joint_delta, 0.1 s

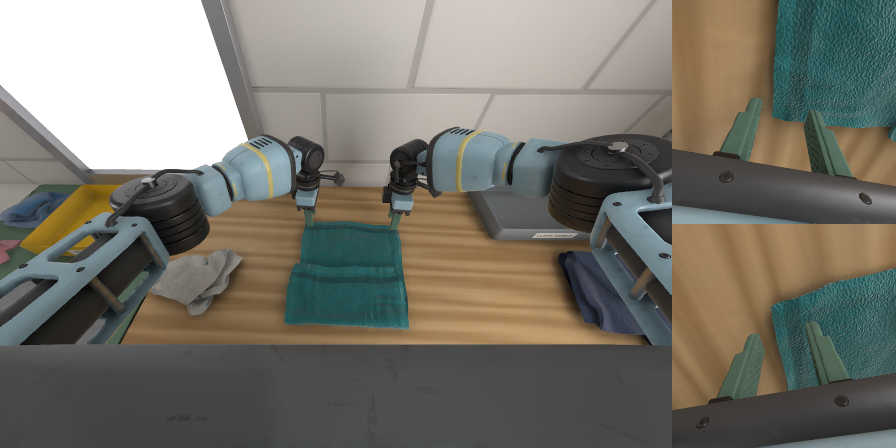R joints 108 19 -117 63 -74 69 -45, 577 -171 850, -9 1 -100, -99 8 9, 41. L joints 96 5 -92 46 86 -83 -54, 592 76 848, -9 1 -100, -99 8 9, 41. Torso joints 463. Base. Head 0 52. Camera 153 0 1373, 62 0 -79, 0 -100 0

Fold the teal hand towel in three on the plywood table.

R475490498475493485490500 L479483499463489519482500 B500500500
